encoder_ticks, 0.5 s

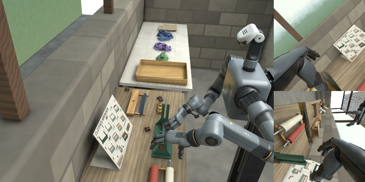R joints 8 25 -63 124 -20 -46 -16, 437 86 259, 79 4 -61, 8 98 16, 66, tips 16 3 124, 27 90 126, 6 81 122, -16 83 121. L joints -40 68 59 123 97 -61 -10, 432 499 473, 28 -6 -96, -93 24 -29, 96, tips 17 13 122, 29 -106 123, 6 -107 125, -18 -107 121. Torso joints 791. Base. Camera 455 1258 1225, 12 -84 -53, -99 -16 2
2141,2337,1328,3456,1825,1523,1864,66,16,3,124,27,90,126,6,81,122,-16,83,121,1595,2818,2720,3445,3147,1354,1939,96,17,13,122,29,-106,123,6,-107,125,-18,-107,121,791,0,0,2048

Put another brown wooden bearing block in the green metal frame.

2141,2337,1328,3456,1825,1523,1864,71,16,-13,122,29,106,123,6,44,75,-13,40,67,1595,2818,2720,3445,3147,1354,1939,96,17,13,122,29,-106,123,6,-107,125,-18,-107,121,791,0,0,2048
